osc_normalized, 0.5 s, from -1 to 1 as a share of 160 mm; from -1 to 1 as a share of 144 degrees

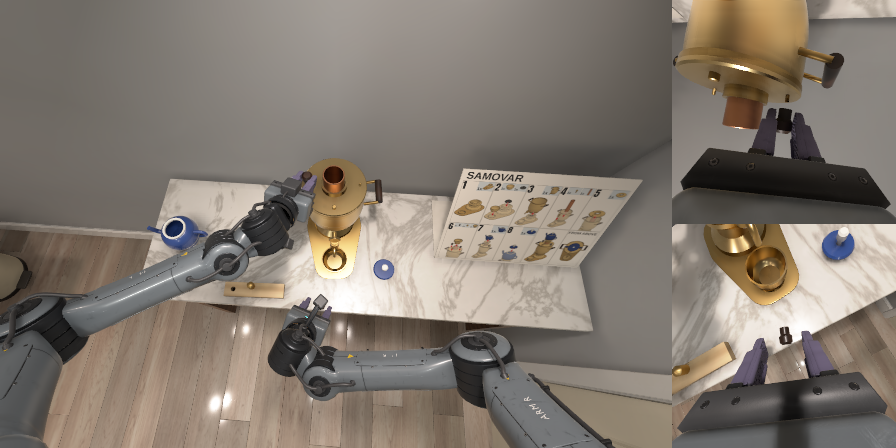R 301 60 78, 51 -16 -85, -31 -95 0, 49. L 568 103 272, 82 -22 -52, 26 96 1, 23. Base. Head 5 69. Camera 216 4 917, 36 3 -93, 8 -100 0

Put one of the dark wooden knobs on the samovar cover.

[0.000, 0.000, 0.000, 0.000, 0.000, 0.000, -0.03, 0.002, -0.004, -0.013, -0.003, 0.001, 0.000, 1.00, 0.000, 0.000, 0.000, 0.000, 0.000]
